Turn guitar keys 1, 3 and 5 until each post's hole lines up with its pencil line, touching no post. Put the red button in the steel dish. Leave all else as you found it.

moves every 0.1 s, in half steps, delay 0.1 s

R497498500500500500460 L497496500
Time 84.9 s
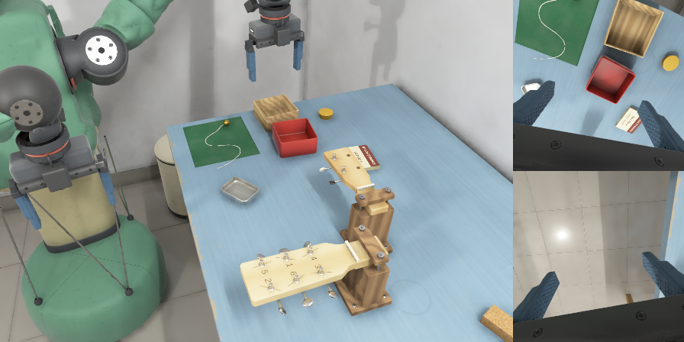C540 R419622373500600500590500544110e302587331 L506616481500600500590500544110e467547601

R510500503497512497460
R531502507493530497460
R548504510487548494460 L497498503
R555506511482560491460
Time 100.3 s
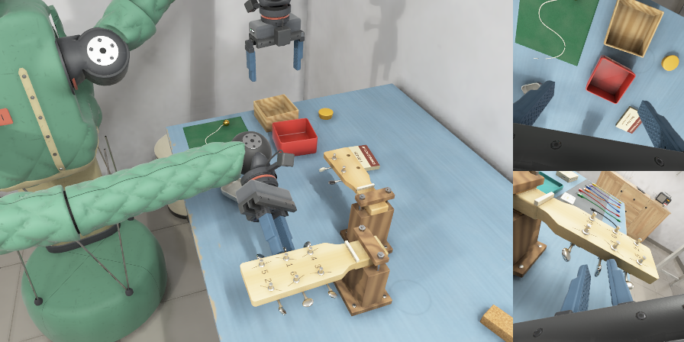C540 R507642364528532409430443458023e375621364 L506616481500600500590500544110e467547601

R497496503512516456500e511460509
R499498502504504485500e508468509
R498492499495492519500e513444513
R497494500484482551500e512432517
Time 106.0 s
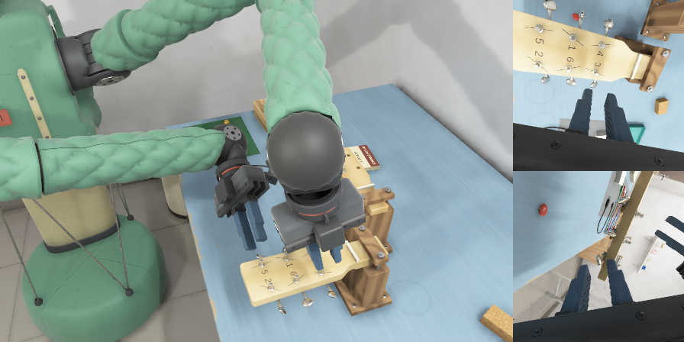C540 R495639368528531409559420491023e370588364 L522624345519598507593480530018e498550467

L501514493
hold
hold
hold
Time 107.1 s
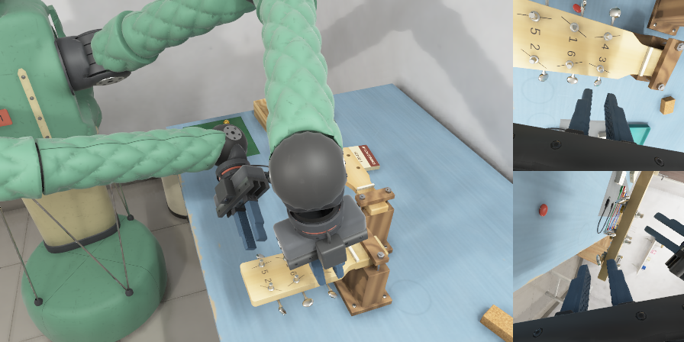C540 R495639368528531409559420491023e370588364 L522628343520598506594479529018e498552465

hold
L500510503
L505528504
L507542503
L507542503
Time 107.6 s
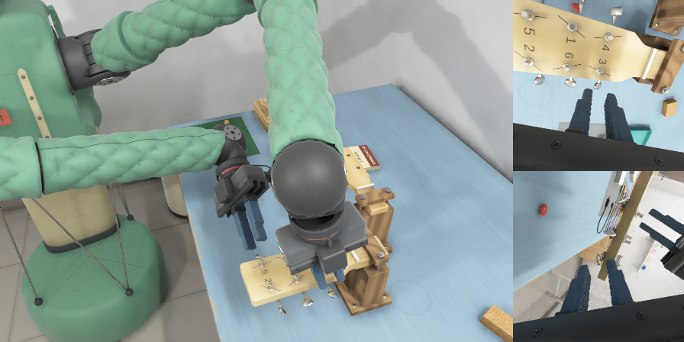C540 R495639368528531409559420491023e370588364 L523632343520598506594479529018e499553465

L505536504
L503526503
L500514503
hold
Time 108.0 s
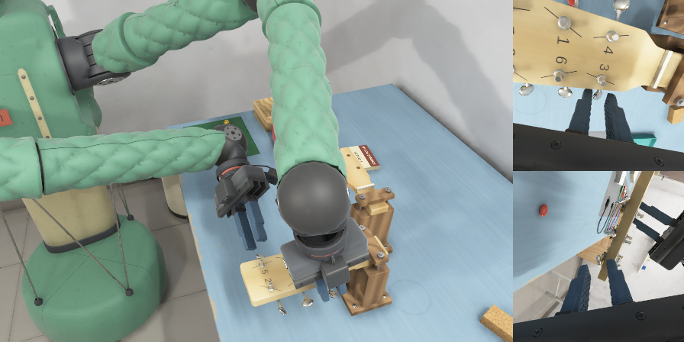C540 R495639368528531409559420491023e370588364 L525640343520598506594479529018e500557464

hold
hold
L502492501
L505490504
L505488504
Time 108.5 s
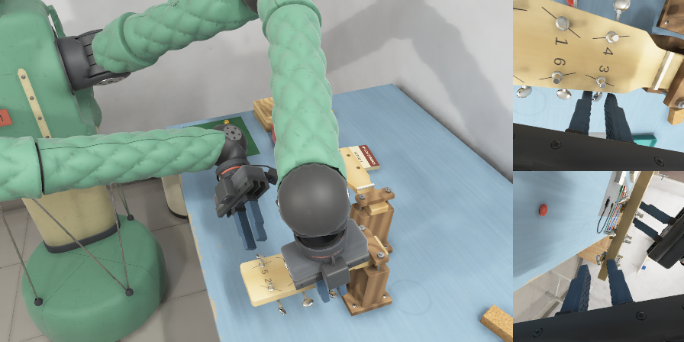C540 R495639368528531409559420491023e370588364 L525640344520598506594479529018e500557464

L506490505
L507494503
L509496505
L503494503
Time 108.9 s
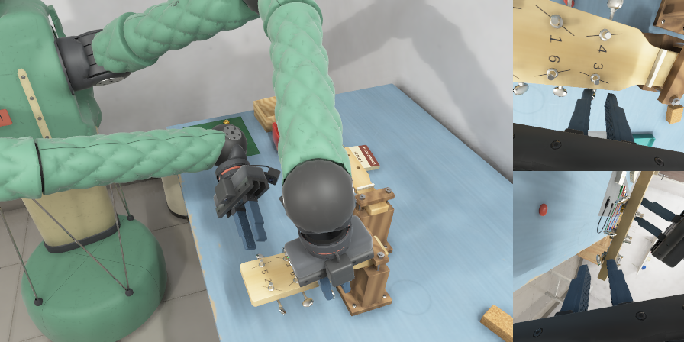C540 R494639368528531409559420491023e370588364 L526639344519598506594480529019e500557465

L494492501
L478496495
L468500492
L474504494
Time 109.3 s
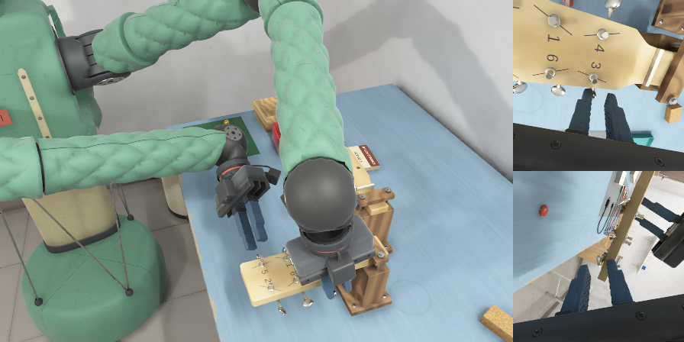C540 R495639368528531409559420491023e370588364 L526639344520598506594480529018e500556465

L493506499
L503508503
L505510504
L499514502
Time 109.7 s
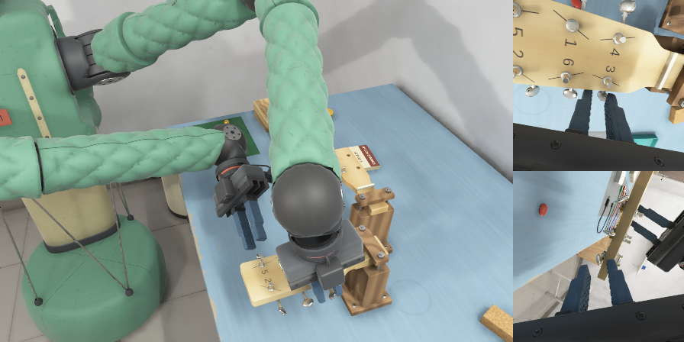C540 R494639368528531409559419491023e370588364 L523640343520598506593479529018e500556464

L496514502
L499506502
L503492503
L505484504
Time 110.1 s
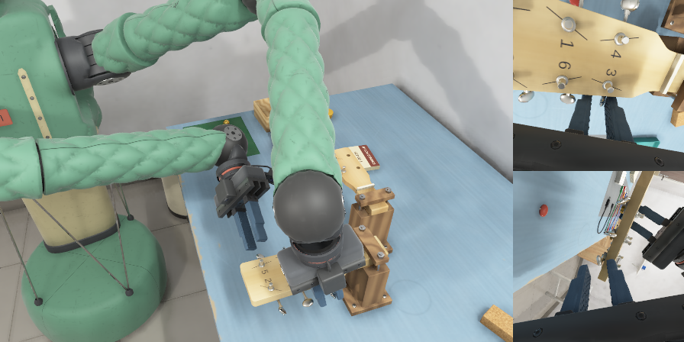C540 R495639368528531409559420491023e370588364 L524643343520598506593479529018e500557463

L503482505
L503484505
L505486504
L504488501
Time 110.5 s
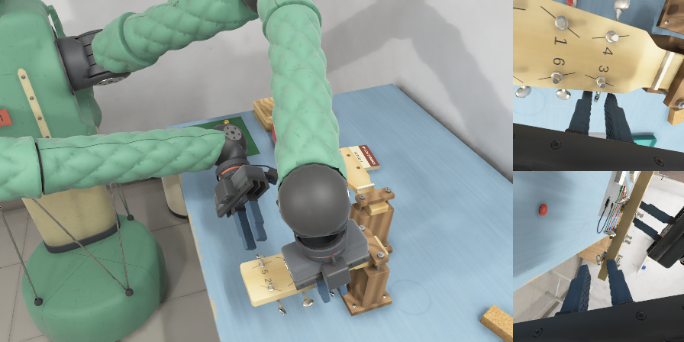C540 R495639368528531409559420491023e370588364 L525640344520598506594479529018e500557464

L506490502
L506494505
L506494505
L502494504
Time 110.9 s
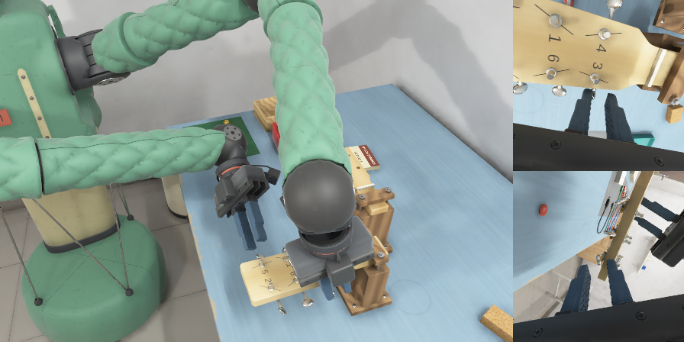C540 R495639368528531409559420491023e370588364 L526639344519598506594480529018e500557465

L494492501
L478494495
L468500492
R496496499501500498500 L477506494
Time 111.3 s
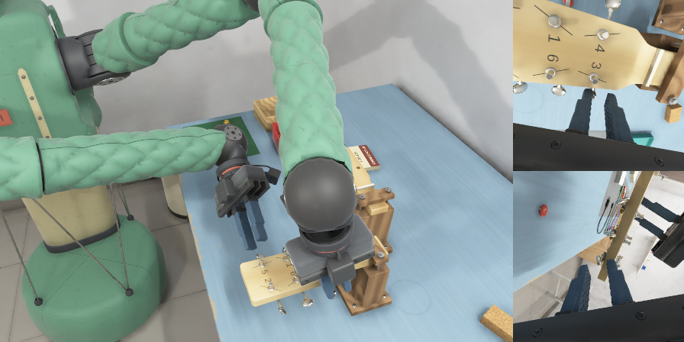C540 R495639368528531409559420491023e370588364 L526639344519598506594480529018e500556465

R497496500 L493508499
L503508503
L503512503
L500514503
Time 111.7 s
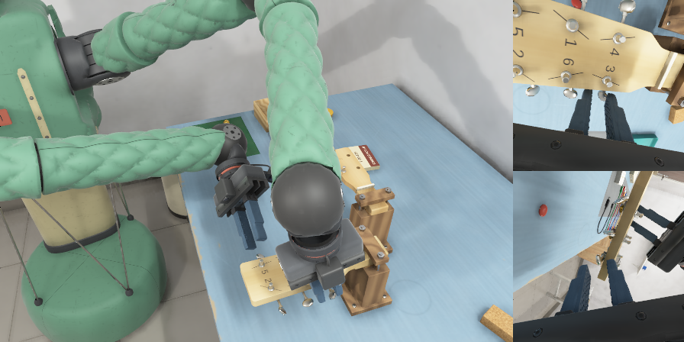C540 R495639368528531409558419490023e370588364 L523640343520598506593479529018e500556464

L494514501
L499506502
L503494503
L506484505
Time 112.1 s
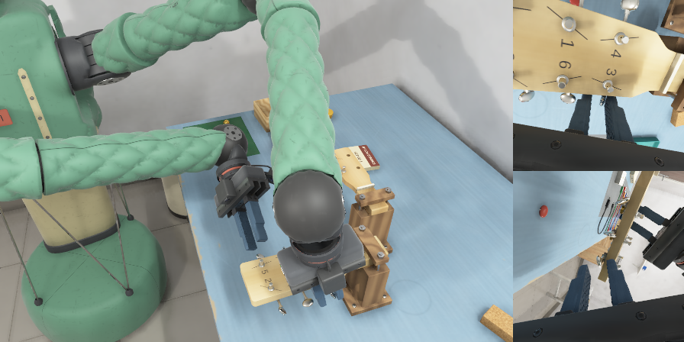C540 R495639368528531409558419490023e370588364 L524643343520598506593479529018e500557463

L502480504
L502482504
L503486503
L505490504
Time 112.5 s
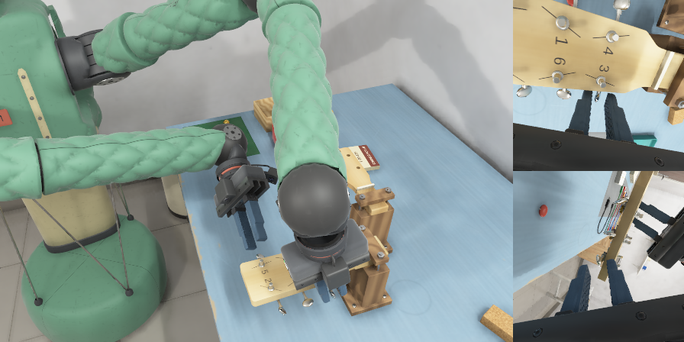C540 R495639368528531409558419490023e370588364 L525640344520598506594479529018e500557464

L505492504
L507494503
L509496505
hold
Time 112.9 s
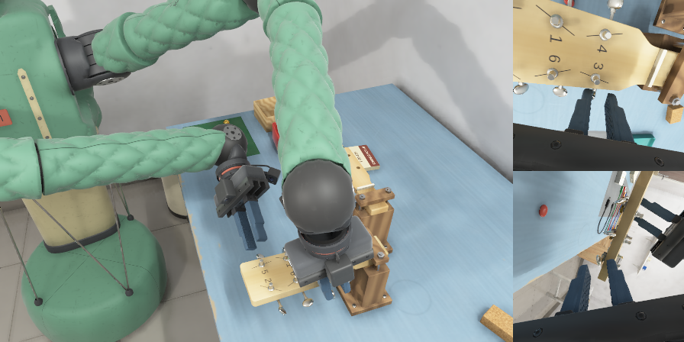C540 R495639368528531409558419490023e370588364 L526639344519598506594480529018e500557465

R497498500
hold
L500498503
hold
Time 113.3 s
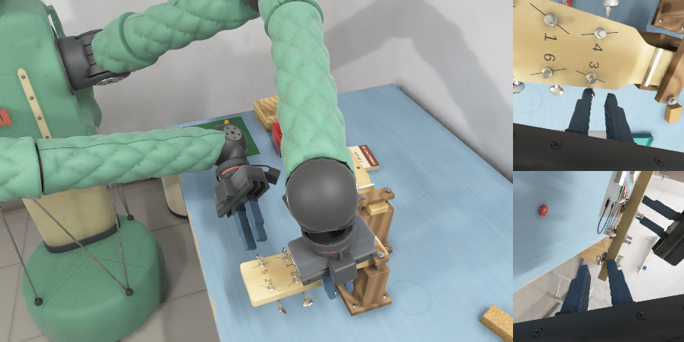C540 R495639368528531409558419490023e370588364 L527639344519598506594480529018e500557465

hold
hold
hold
R498498499496500499500e512504510 L496476502
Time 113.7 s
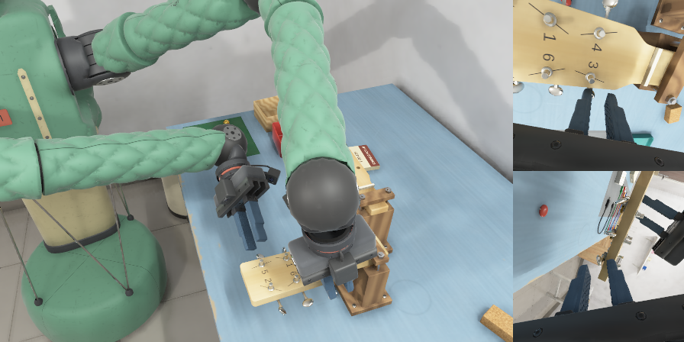C540 R495639368528531409558419490023e370588364 L527639344519598506594480529018e500557465

R499502494493500499500e513490516 L495454503
R501502493490500497500e515484520 L496426505
R499500492490498497500 L502414510500500500540
R500500490487498497500e516500515 L515406520500500500540
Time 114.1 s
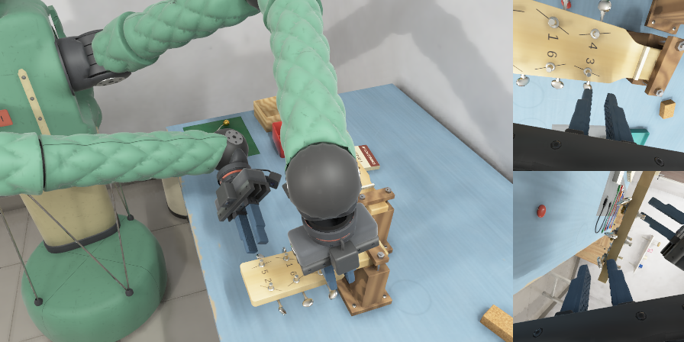C540 R495640367528527408558418494023e371585366 L527632345520598506594479529018e499554467

R500500487487500497500 L527410530500500500540
R502498488488500498500 L540418540500500500540
R500500490488500498500 L546428548501500498540
R502498488 L548446549501500498540
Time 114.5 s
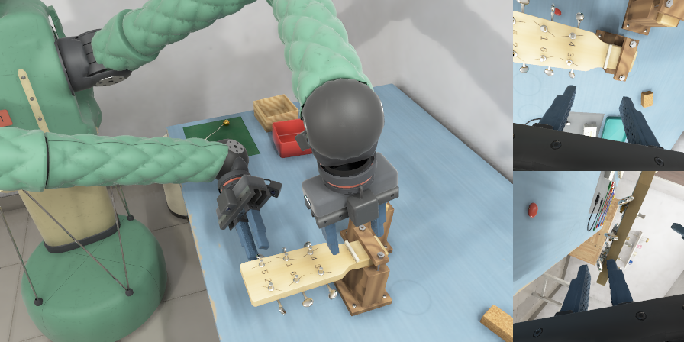C540 R496641364529518406556417501023e372583368 L533614350519598505594480529066e499549473

R502500488496500499500 L548456546500500500524
R500498487 L545466546
R500498490 L543472545
L540478543
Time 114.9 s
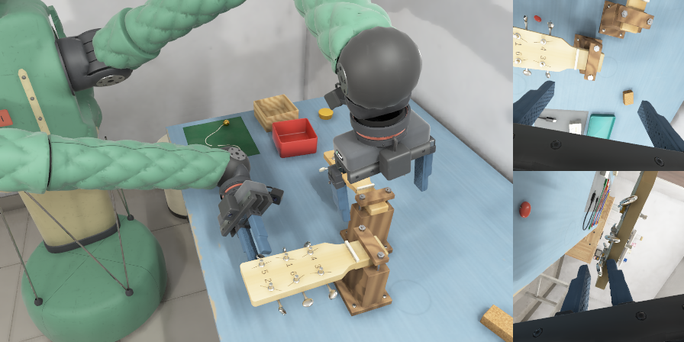C540 R497641362529514405556417505023e373583368 L543605360519598506594480529110e501547481

L531482535
L516490521
L505492509
hold
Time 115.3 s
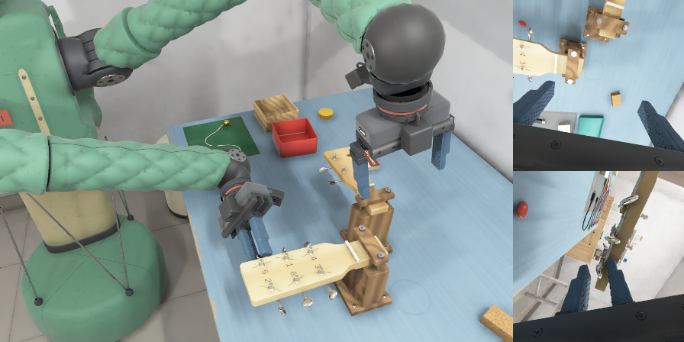C540 R497641361529514405556417505023e373583368 L550602367519598506594480529110e502548486

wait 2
L496496502
R499496502
L494496501
hold
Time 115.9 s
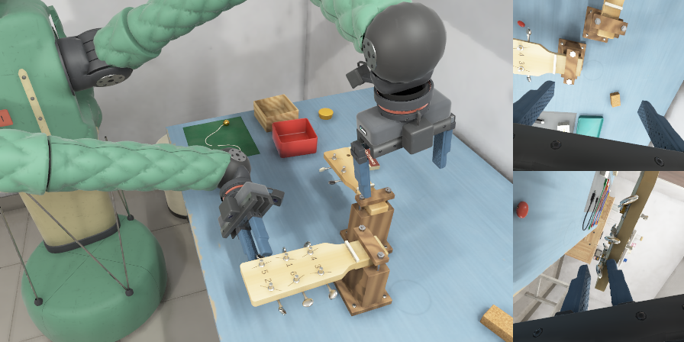C540 R497641361529514405556417505023e373583368 L550602367519598506594480529110e502548486

hold
hold
R497496503500500497484
R497496503503502490500
R499496502515508453500
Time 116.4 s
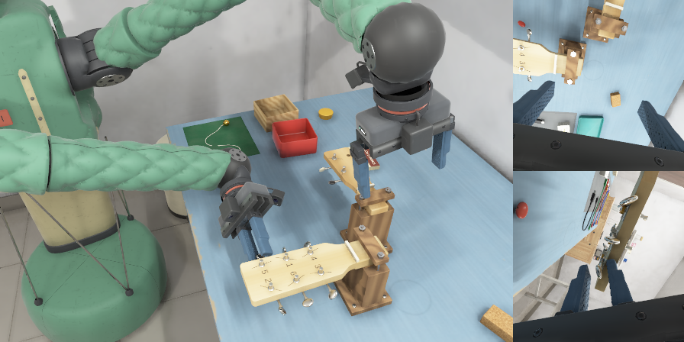C540 R497641361529514405555417505023e373583368 L550602367519598506594480529110e502548486

R497498500526514413500
R496498499531516394500
R496498499533516388500
R497498497535516387500
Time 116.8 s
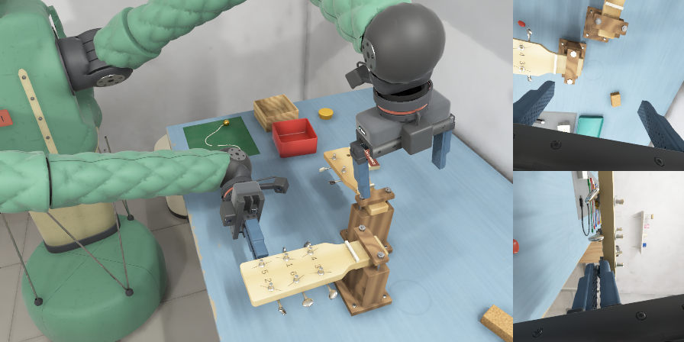C540 R497641362529514405509401488006e371595363 L550602367519598506594480529110e502548486

R498498499535516387500e496570489
R497498497533516388500e503532500
R497498500535516390500e506510505
R497500500535516390500e505510504
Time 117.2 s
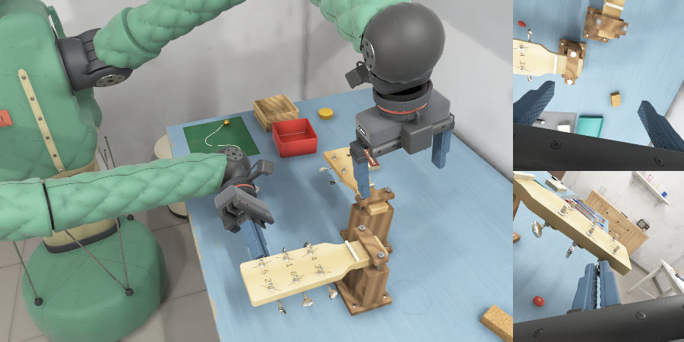C540 R497641361529514405435431470006e369607359 L550602367519598506594480529110e502548486

R497500500535518390500e506512505
R497498500535518390500e506510505
R497498500534516391500e506510505
R498498499533516388500e505510504
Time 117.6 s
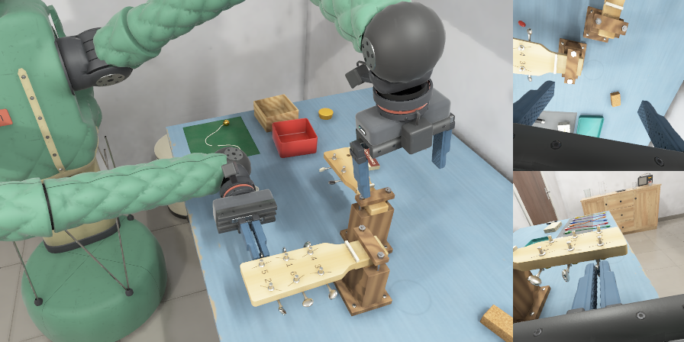C540 R497641361529514405404506471006e369607359 L550602367519598506594480529110e502548486

R497498500532516393500e506510505
R497498500529514410500e506510505
R497498500521510432517e506510505
R497498500512506466500
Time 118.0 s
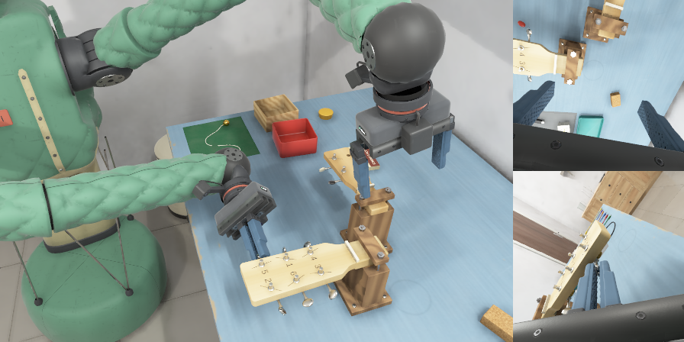C540 R497641361530514405433574490006e369607359 L550602367519598506594480529110e502548486

R497496500501502496500
R499494502488494544500
R497494503475486585500e520428526
R497494503468484607500 Le505516481
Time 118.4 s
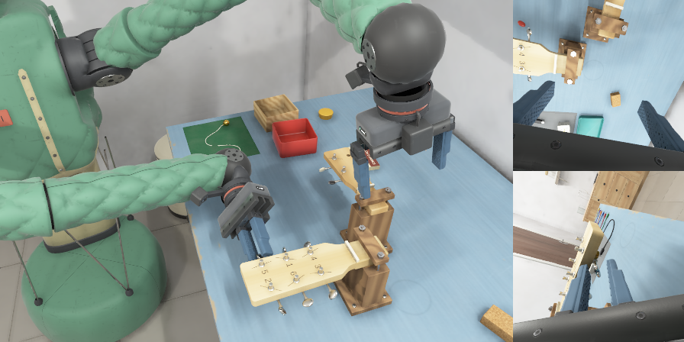C540 R497642361529514405436576492023e369605360 L550602367519598506594480529110e502548486

R496494502465484613500
R497498500468484610500
R497494497467484612500
R497496500467484612500e529432557
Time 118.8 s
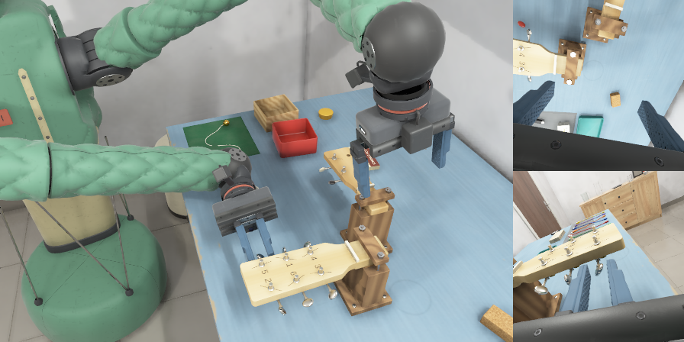C540 R497641362529514405405516473023e373585367 L550602367519598506594480529110e503548486

R497496503467484612500
R497496503468484610500 L497496503
R496496502469484609500
R496496502469484606500e518482532
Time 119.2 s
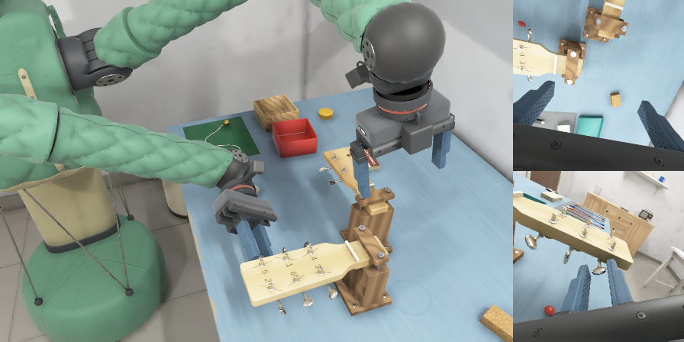C540 R497641361529513405434431470023e377569379 L550602367519598506594480529110e503548486

R497496500470486601500e510514503
R497498500472486598500e508526493
R497496500471486597500e510516503
R496496502473486588500e508522496
